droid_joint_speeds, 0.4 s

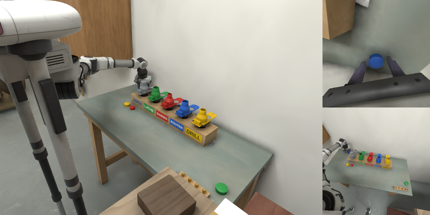R joints -50 86 98 66 99 73 136, 891 205 20, 19 9 -98, -43 90 0, 60. Torso joints 640. Base. Camera -78 -742 640, 68 54 -49, 64 -77 3

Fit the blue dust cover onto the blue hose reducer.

[0.01, -0.01, 0.01, -0.01, 0.00, -0.01, 0.00, 0.73, 0.000, 0.000, 0.000, 0.000]
